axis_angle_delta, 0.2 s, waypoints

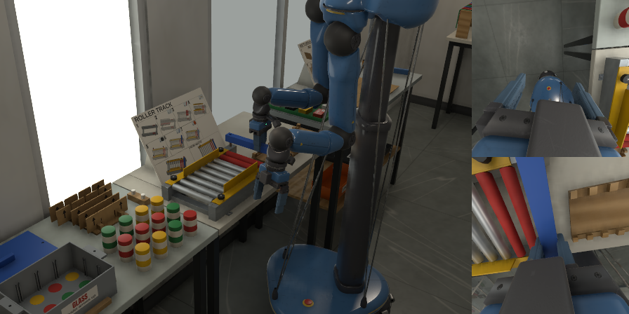R 300 -88 105, 0 0 -100, -60 -80 0, 27. L 304 399 147, 14 10 -98, 62 -79 0, 94. Base. Camera 454 1848 1081, -3 -88 -47, -100 2 2

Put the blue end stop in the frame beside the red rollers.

right position: 0.0 0.0 -0.5; rotation: -0.65 -0.45 0.61 0.3; gripper: 0.0
left position: 0.0 0.0 0.0; rotation: 0.15 0.29 -0.95 0.4
base: 0.0 0.0 0.0
